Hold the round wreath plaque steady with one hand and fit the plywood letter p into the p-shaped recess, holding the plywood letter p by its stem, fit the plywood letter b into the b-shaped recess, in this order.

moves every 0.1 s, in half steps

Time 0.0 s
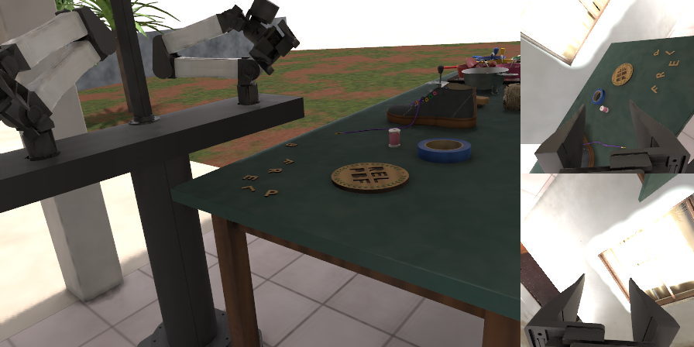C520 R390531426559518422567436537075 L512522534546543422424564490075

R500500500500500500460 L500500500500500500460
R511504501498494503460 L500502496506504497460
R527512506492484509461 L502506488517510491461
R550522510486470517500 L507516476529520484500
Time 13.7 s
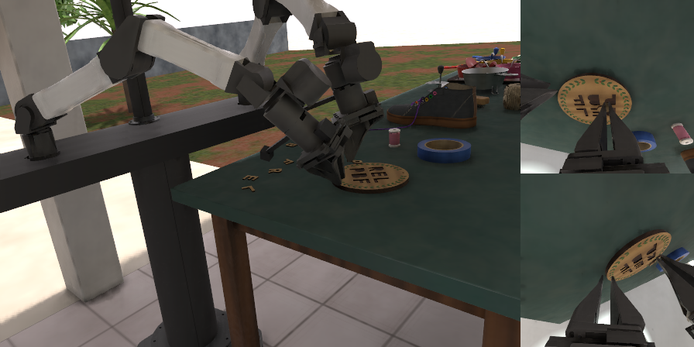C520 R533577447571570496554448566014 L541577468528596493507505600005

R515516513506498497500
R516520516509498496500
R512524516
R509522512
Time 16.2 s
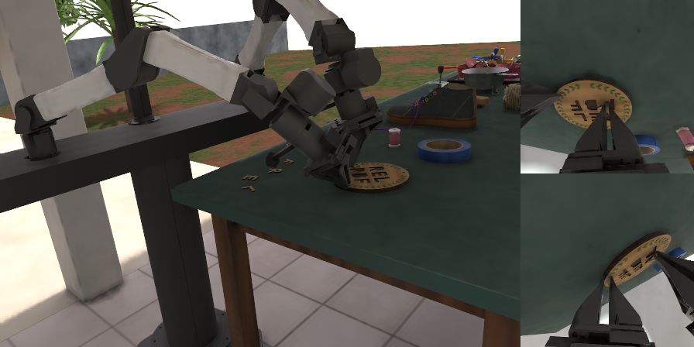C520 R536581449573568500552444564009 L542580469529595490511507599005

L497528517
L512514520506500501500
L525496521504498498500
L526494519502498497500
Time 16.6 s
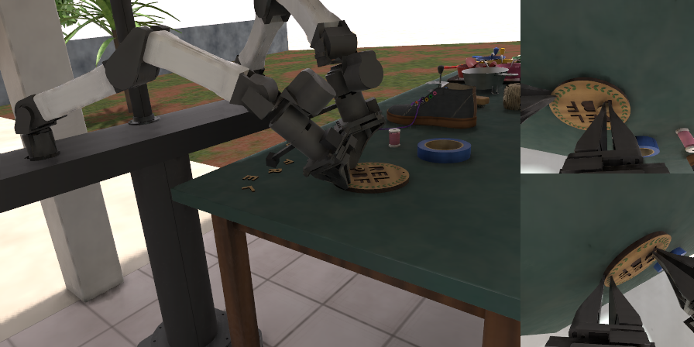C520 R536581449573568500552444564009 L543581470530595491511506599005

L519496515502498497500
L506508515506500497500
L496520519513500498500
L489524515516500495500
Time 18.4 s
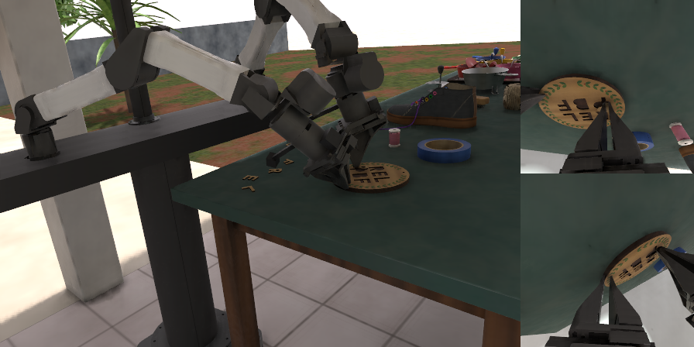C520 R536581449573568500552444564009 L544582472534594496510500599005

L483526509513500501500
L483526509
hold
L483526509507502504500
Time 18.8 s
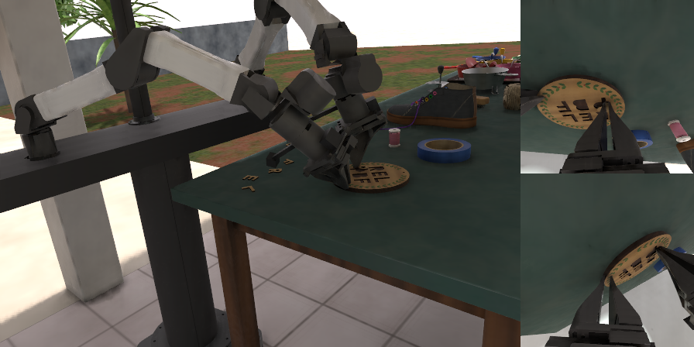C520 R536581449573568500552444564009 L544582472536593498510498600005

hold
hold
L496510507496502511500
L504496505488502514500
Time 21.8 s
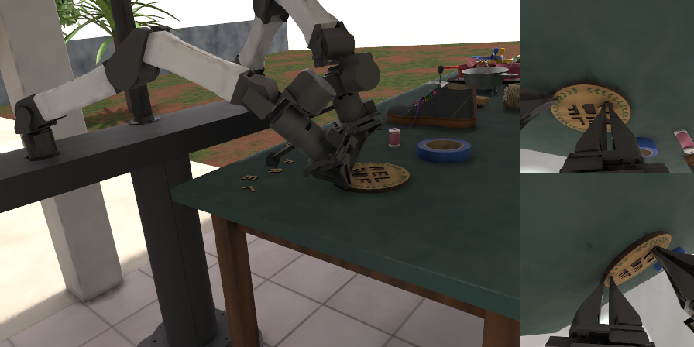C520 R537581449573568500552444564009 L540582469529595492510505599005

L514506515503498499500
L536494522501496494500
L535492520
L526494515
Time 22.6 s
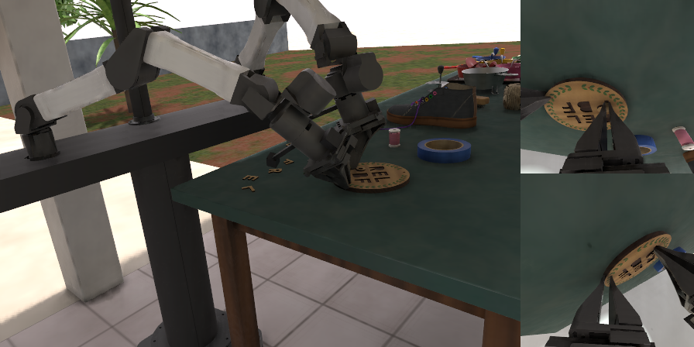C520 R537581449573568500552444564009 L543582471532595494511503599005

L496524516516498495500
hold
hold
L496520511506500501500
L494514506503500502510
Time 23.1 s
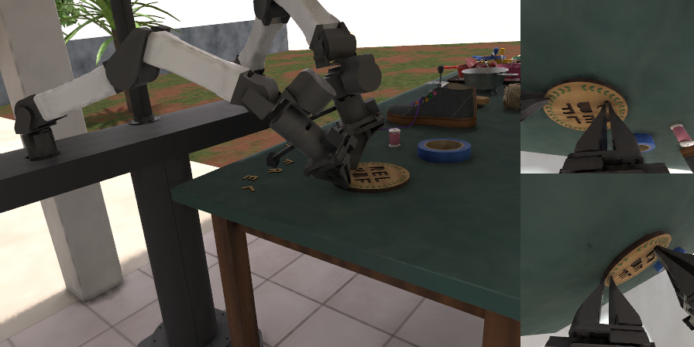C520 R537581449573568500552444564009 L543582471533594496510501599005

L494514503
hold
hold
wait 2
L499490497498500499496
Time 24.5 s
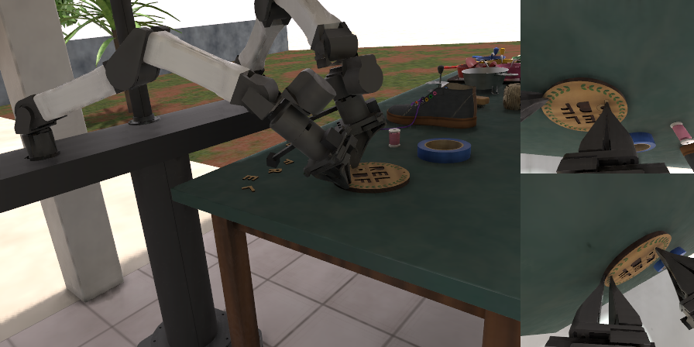C520 R537581449573568500552444564008 L544582471533594498510499599000

L490554529515500506500
L488556533
hold
hold
L488558533
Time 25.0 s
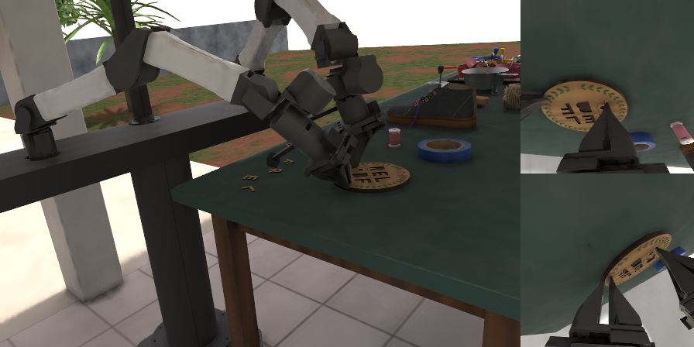C520 R537581449573568500552444564008 L544583471534594498510498599000

hold
L491540520510500506500
L494516503503500502500
L497492498500504500500
L499470497496512500540
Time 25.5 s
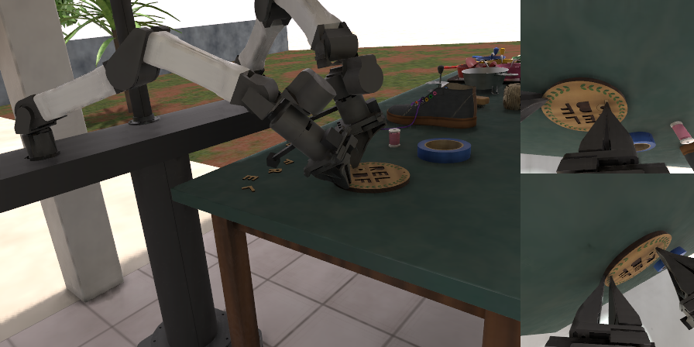C520 R537581449573568500552444564008 L544582471534594498512498599000

L497454505494528499540
L492448514492546498537
L489446524490560497500
L486450533490570497500
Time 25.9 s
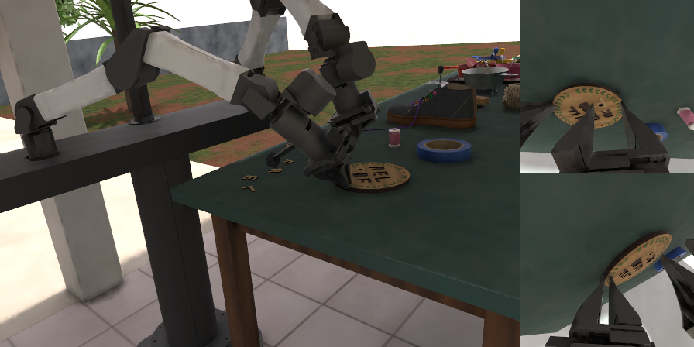C520 R537581449573568500552444564008 L541576475531594486541500591045

L479460550493574496500
L472470562495576497500
L465478574497576498500
L461482581497576498500
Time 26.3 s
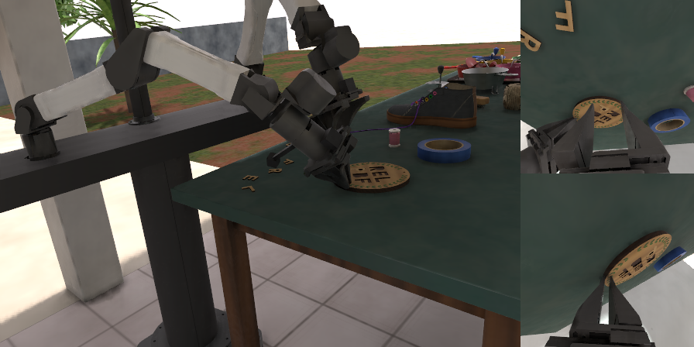C520 R537581449573568500552444564008 L535572487521593471579501561045

L458486587497574498500
L457488588494574499500
L455490592496576500500
L453492595496576502500
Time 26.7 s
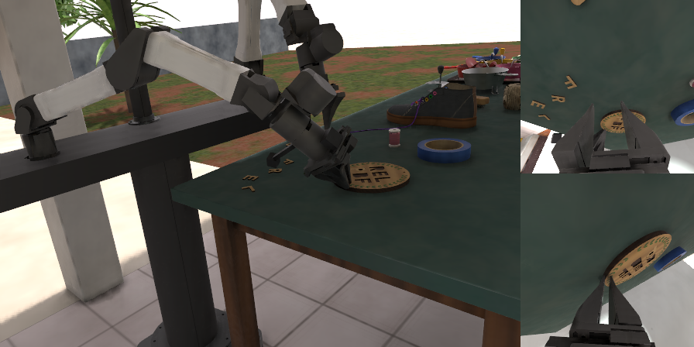C520 R537581449573568500552444564008 L527570503505593463599502517045

L451496594496576502500
L452502593496574502500
L454506589496576502500
L456508586498576503500
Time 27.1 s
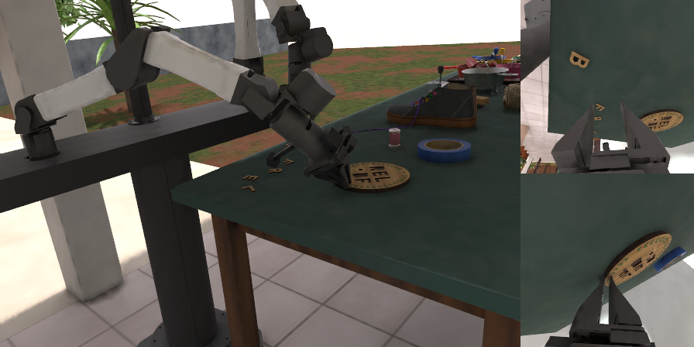C520 R537581449573568500552444564008 L519571520486592464595502469045

L459510576498574503500
L463514566498572503500
L469516554498564503500
L473518544502554505500
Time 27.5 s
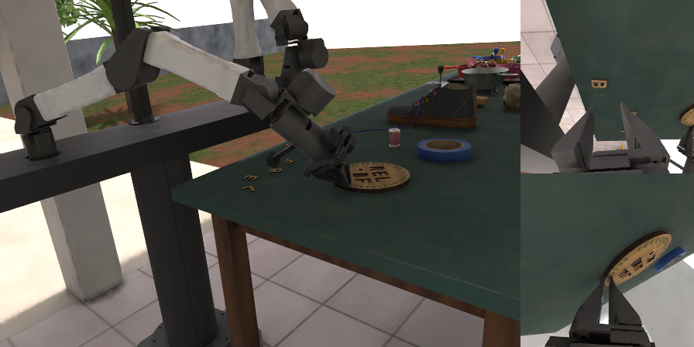C520 R537581449573568500552444564008 L514574531471592473572503431045

L480518532500538504500
L485522522500520504500
L489520515501508503500
L492514509501502503500
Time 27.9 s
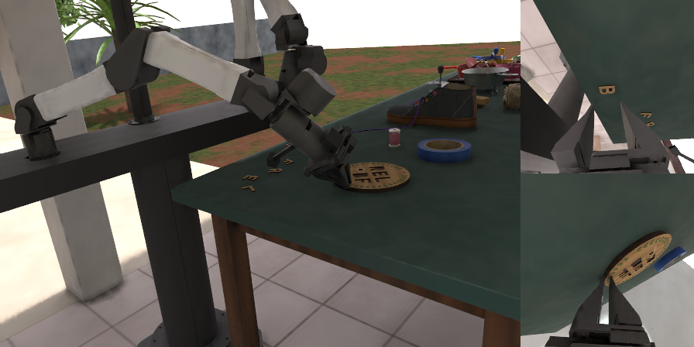C520 R537581449573568500552444564008 L512576534467592477562503422045

hold
hold
L497506501
L494516499497502501500
L491528495
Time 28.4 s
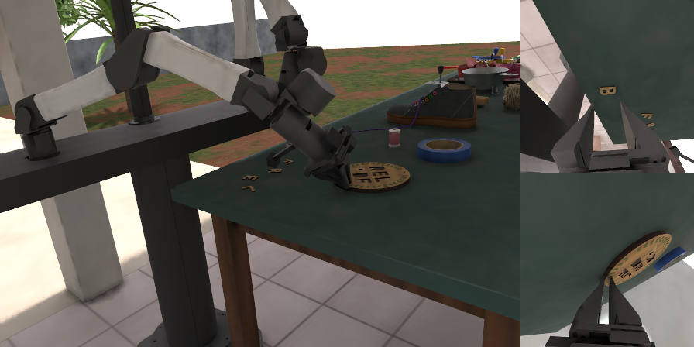C520 R537581449573568500552444564008 L512577534467592477562503422045

L490534497496502502500
L492534498
L491530500
L493526501
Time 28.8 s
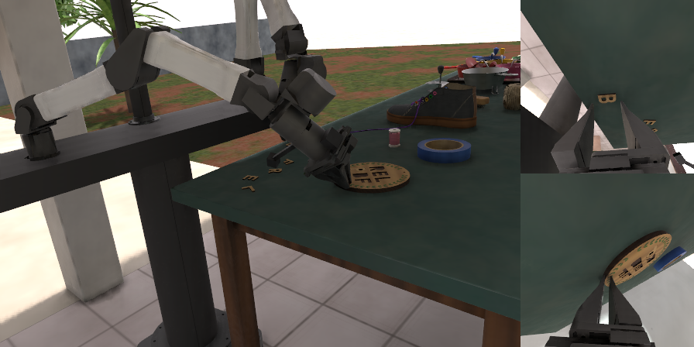C520 R537581449573568500552444564008 L511583533467591476562502421045

L493520501499500502500
L493516501
hold
hold
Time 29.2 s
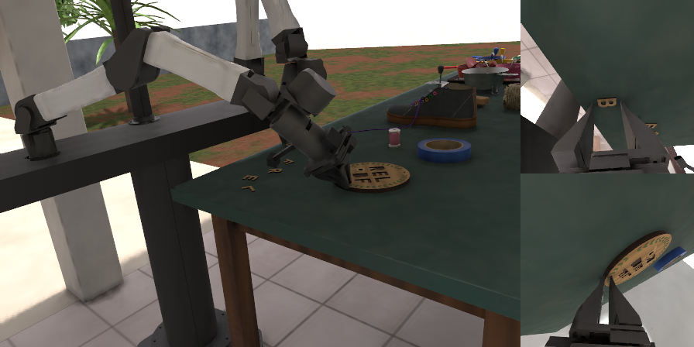C520 R537581449573568500552444564008 L511584533467591476562501422045

L492512502499500502460
L492512502499500502460
L492512502501500503460
R500500500500500500500 L500500500500500500500
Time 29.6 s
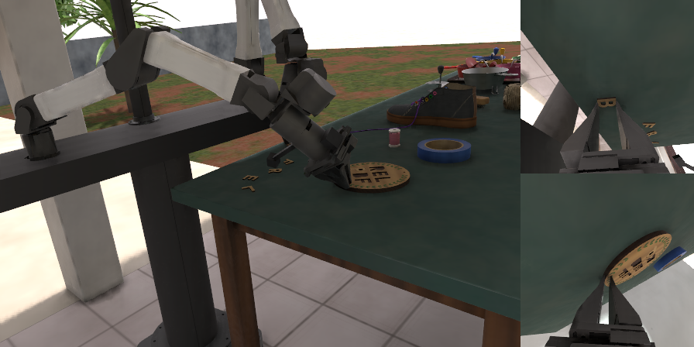C520 R537581449574568500552444564008 L512584533468591475562500422029

hold
hold
L498500499500500500510
hold
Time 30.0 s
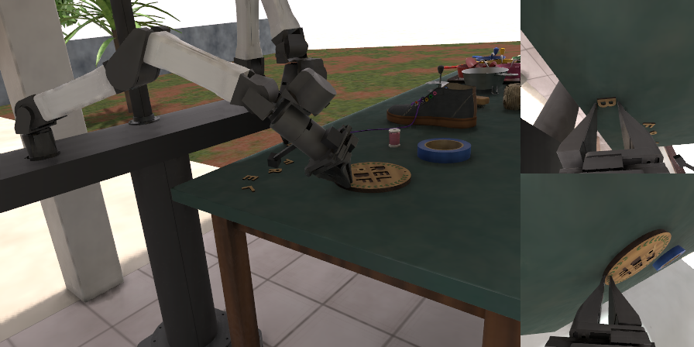C520 R538579449575566500551443564008 L512584533468591475562500422039

L501498498500498500490
L503482486496494502461
L509466468495488504500
L521456438493476508500
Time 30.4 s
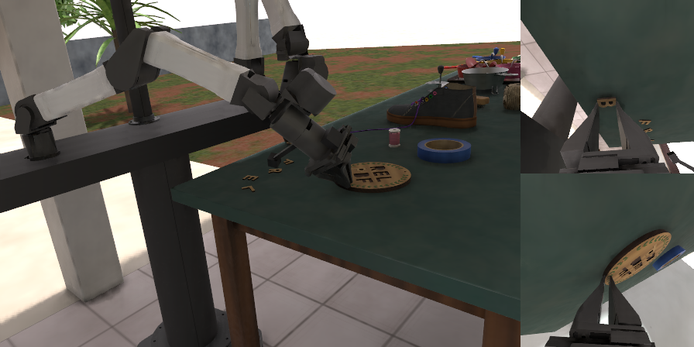C520 R538579449575566500551443564008 L513581530467590473566501425029

L532458415494468510500
L540464392492466509500
L543474384494468510500
L543482379494468510500
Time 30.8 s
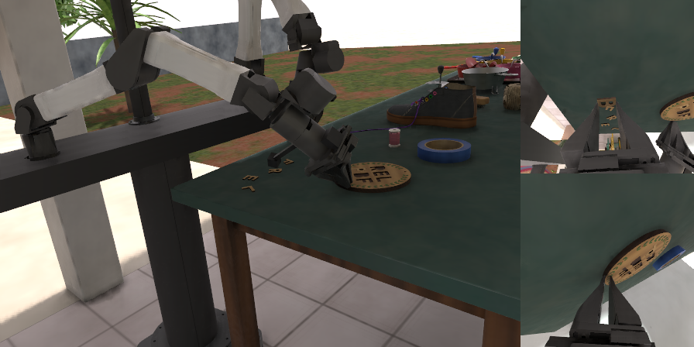C520 R538579449575566500551443564008 L521575511470587462581502441029

L544486378492470509500
L545490376492472509500
L546492374492472507500
L549498374492470507500
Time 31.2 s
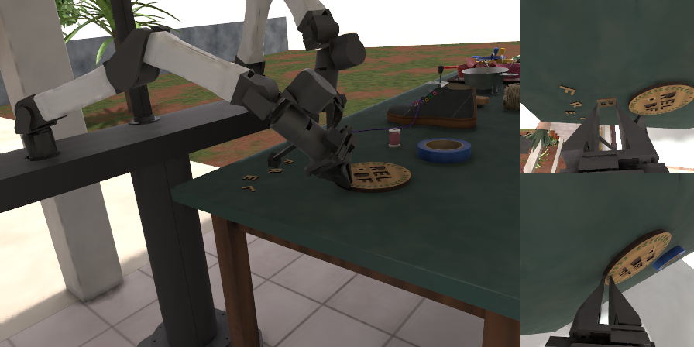C520 R538579449575566500551443564008 L530573489474584453590504457029

L549502376493470505500
L550508379493468505500
L545512383491466504500
L539518398491466504500
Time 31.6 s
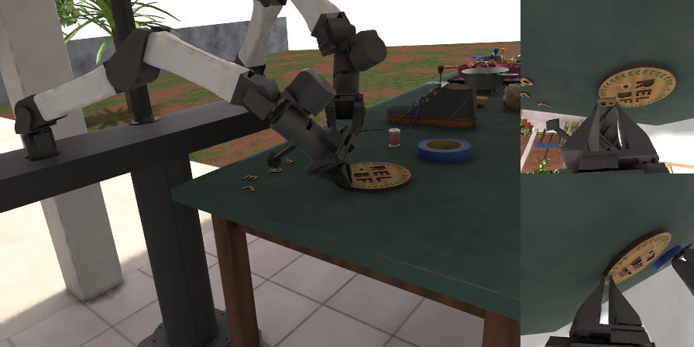C520 R538579449575566500551443564008 L539574468482581444597505477029

L531520417491468504500
L521522443495478502500
L513522461497488501500
L507516476498496499500
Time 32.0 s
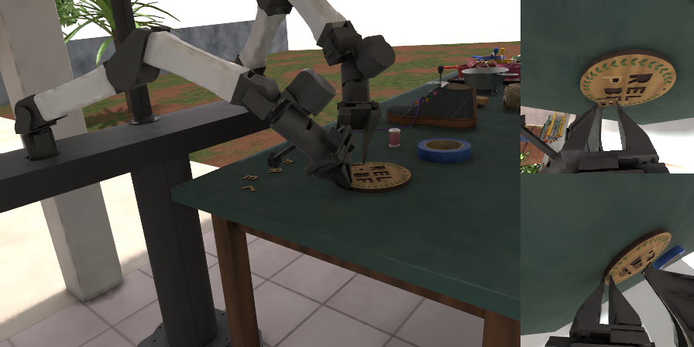C520 R538579449575566500551443564008 L542577459488579439599507489029

L503510486
L502506492
hold
R493516505 L501508494
R484530507500500509500 L504518498496496500500
R474550510500500516500 L509530500493494501500
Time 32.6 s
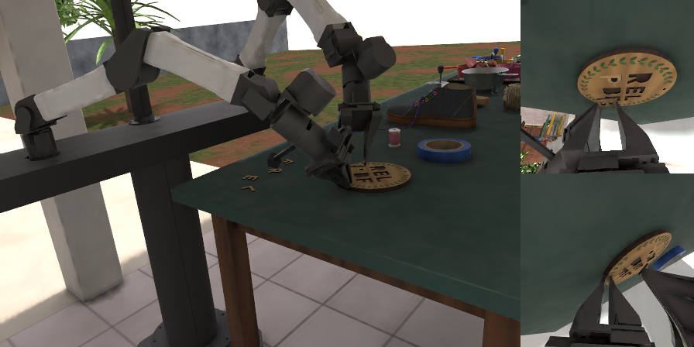C520 R537580449575567500551443564008 L543577458489578438599506490029

R457576515502500524500 L502538504495496502500
R438608520502500533500 L501538507498498503500
R420642524503500543500 L501532507
R402672527505502551500 L500528509
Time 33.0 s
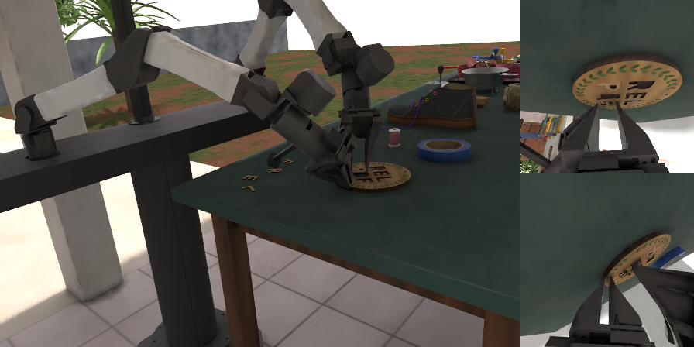C520 R537581450574567500551443565008 L544581458490575435599505491029

R399676528504502553500 L499526511
R397676527 L497526514504498505500
hold
hold
L514524524507496499500
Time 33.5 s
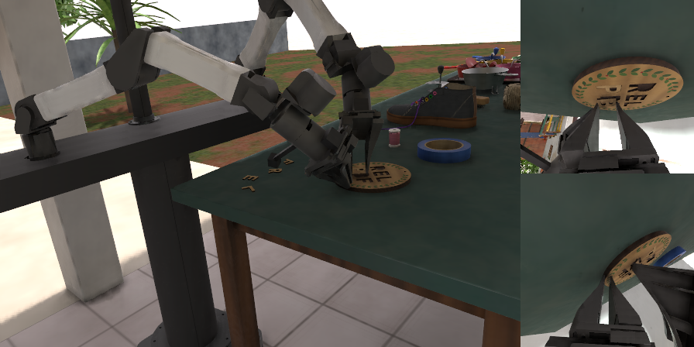C520 R537581450574567500552443564008 L544581458490575435599505491029

L528522532509494496500
L531520531507494495500
L522518526
L512522523511496497500
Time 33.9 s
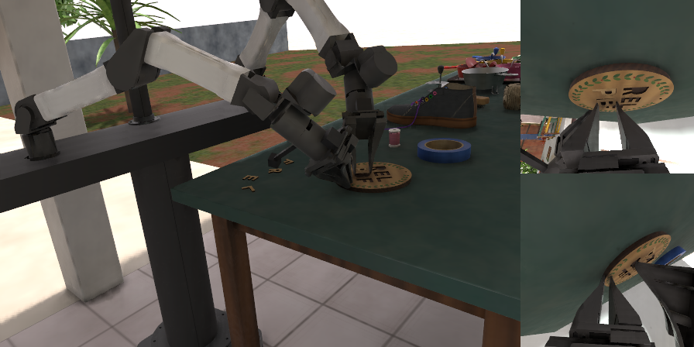C520 R537581450574567500551443564008 L546581459492576435600503491029

L506530522516498495500
L500532521522498494500
L493534521524498495500
L494536522521498496500
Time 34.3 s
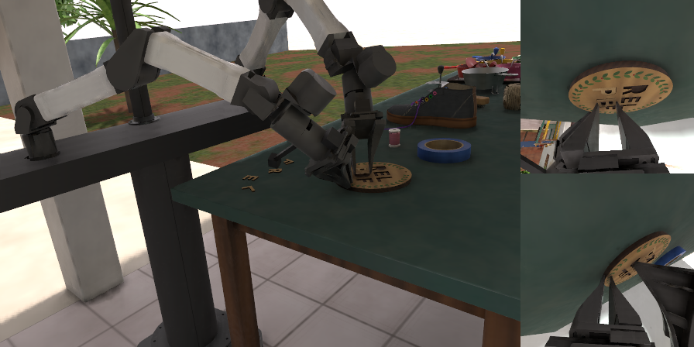C520 R538581450574567500551443564008 L545582459494579439600500491029

hold
L494534522
hold
hold
L496526516511500501500
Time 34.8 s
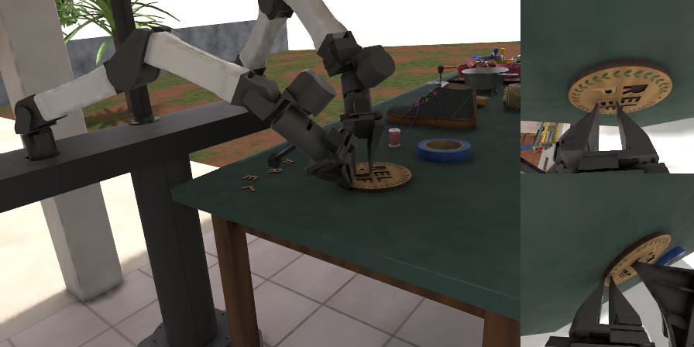C520 R538581450574567500551443564008 L545582459495580440600500491029

L494520510506500501510
L495520509
hold
hold
L498494499501500498488
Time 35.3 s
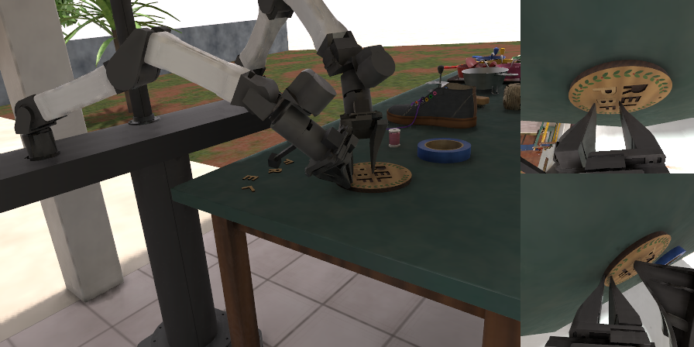C520 R538581450574567500551443564008 L545582459495580440600500491039

L502472492498502496461
L502470492496502495500
L500476496498500495500
L498494499499500497500
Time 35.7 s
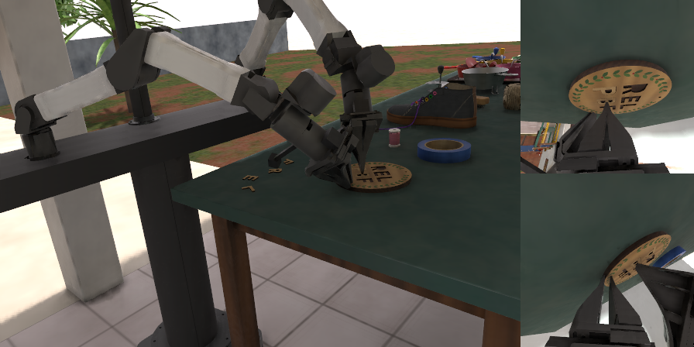C520 R538581450574567500551443564008 L545581459495580440600499491000

L494512503503500499500
L493520505
L492530509504500500500
L483552527513500505500
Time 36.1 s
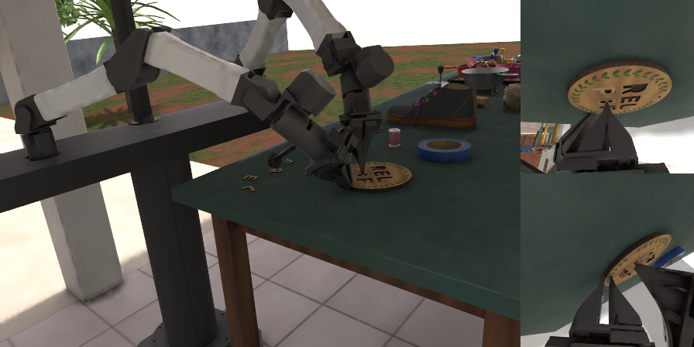C520 R538581450574567500551443564008 L545582459496580440600499491000

L474574545520500509500
L473578547522500510500
hold
hold
hold
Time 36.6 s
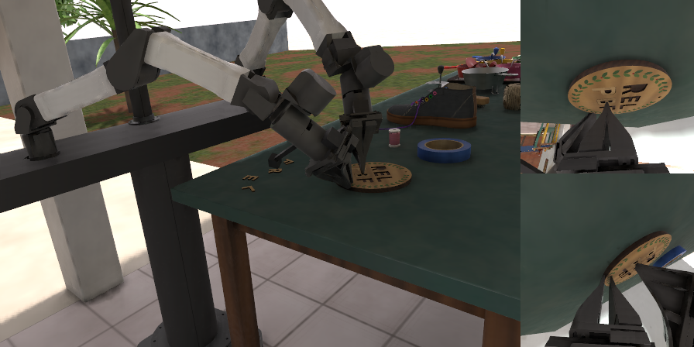C520 R538581450574567499551443564008 L545582459496580440600499491000

R414638514504500541506 L486530520510500506500
R436600499503502531500 L497490498498500503500
R464552495502502517500 L497482494496500502500
R486512497499500506500 L496480495
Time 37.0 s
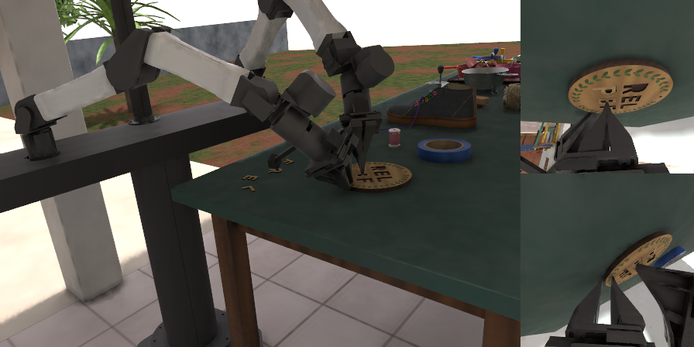C520 R538580448575566500551443564014 L545581458495579439600500491000

R490506497500500504500 L508470507
R492502498497500505500 L515454518498500499540
R495480504492500507500 L531436538497498498540
R496452502483500509536 L542428556494496499540
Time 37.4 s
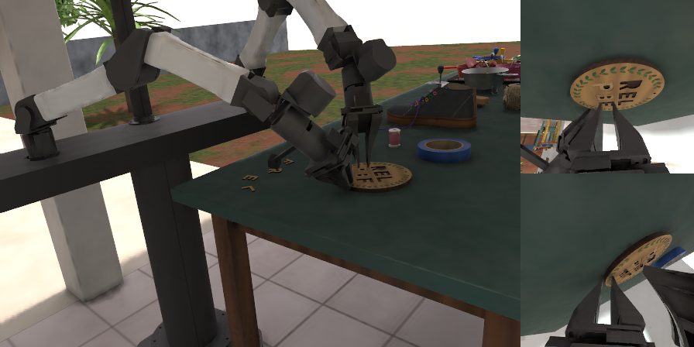C520 R538580449575567499551444565014 L548577462495579439600499492028

R485428503471500516500 L538426572493494501522
R472408500459498520500 L518430574491492500500
R454402499451496525500 L479442550496492500500
R444404498450496527500 L451452521497494501500
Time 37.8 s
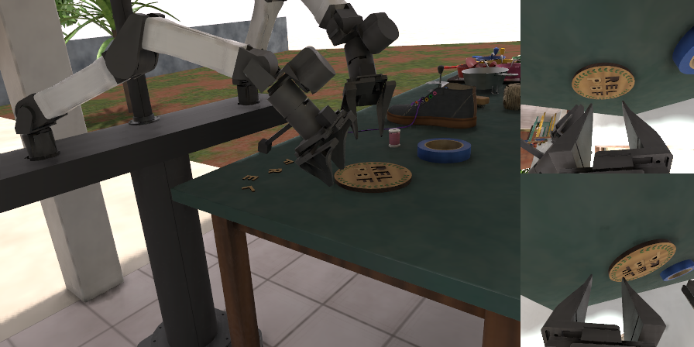C520 R531572448562577484558468575050 L551565473499577436600499497050

R442414497454496525500 L457462508
R447432496461496520500 L469470510500498500500
R459454491475498511500 L485480510
R470468488488500505500
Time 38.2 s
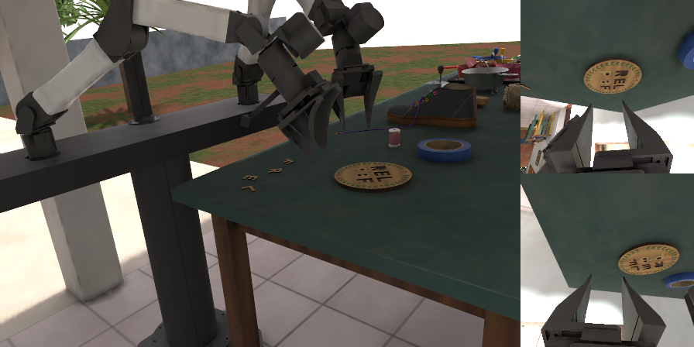C520 R522561447553578466560495580050 L546561474500577436600499498050

R484478496
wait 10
L494492503
hold
R502476497
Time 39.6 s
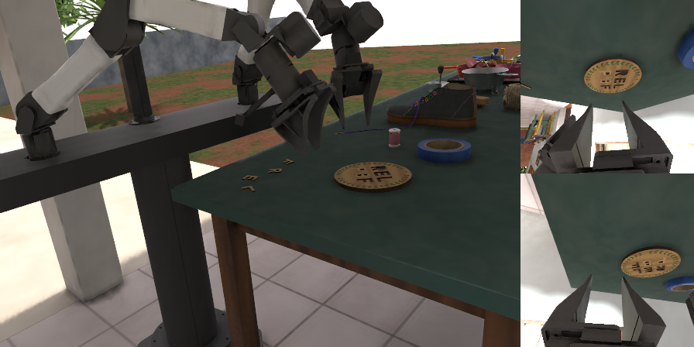C520 R519561446551578465560497580050 L546560474500577436600499498050

hold
hold
hold
hold
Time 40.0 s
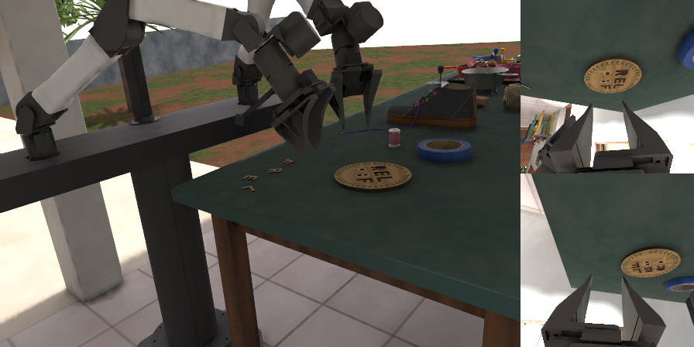C520 R519560446551578465560497580050 L546560475500577436600499498050

done
